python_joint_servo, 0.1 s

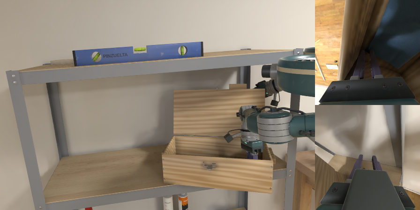R joints 66 60 -57 119 -152 69 -83, 505 -251 235, 91 -6 -40, -29 -79 -54, 29. L joints 84 27 -94 90 88 -92 -71, 336 121 36, -12 10 -99, 71 -69 -16, 14. Torso joints 726. Camera 121 933 510, 59 -77 -23, -80 -60 -7
right.servo_j([1.144, 1.054, -1.000, 2.074, -2.648, 1.200, -1.442])
right.gripper.move(0.029)
left.servo_j([1.465, 0.465, -1.638, 1.569, 1.542, -1.602, -1.232])
left.gripper.move(0.014)
torso.move(0.726)

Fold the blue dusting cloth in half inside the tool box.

left.servo_j([1.508, 0.470, -1.602, 1.587, 1.558, -1.629, -1.080])
left.gripper.move(0.017)
